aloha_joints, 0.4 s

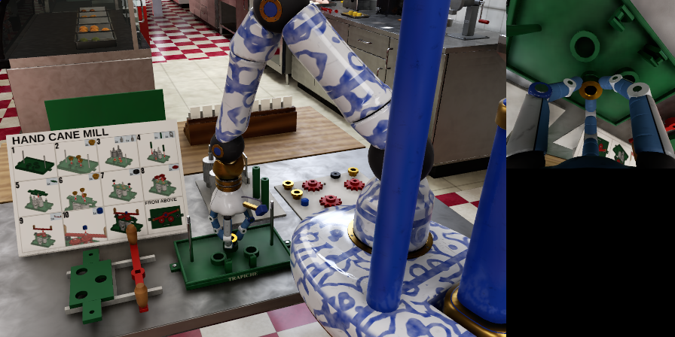R joints -36 36 -8 127 7 16 -60, 386 169 44, 5 -2 -100, 13 99 -2, 27, tips 0 -21 146, 19 11 146, -19 11 146. Torso joints 581. Base. Camera -417 630 689, 75 -49 -44, -55 -83 -1
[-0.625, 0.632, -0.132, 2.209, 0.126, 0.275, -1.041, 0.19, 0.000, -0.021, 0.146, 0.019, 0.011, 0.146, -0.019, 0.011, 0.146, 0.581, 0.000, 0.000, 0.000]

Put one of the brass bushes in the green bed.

[-0.540, 0.666, -0.074, 2.161, 0.139, 0.329, -1.090, 0.09, 0.000, -0.004, 0.138, -0.002, -0.002, 0.134, 0.003, -0.001, 0.134, 0.581, 0.000, 0.000, 0.000]
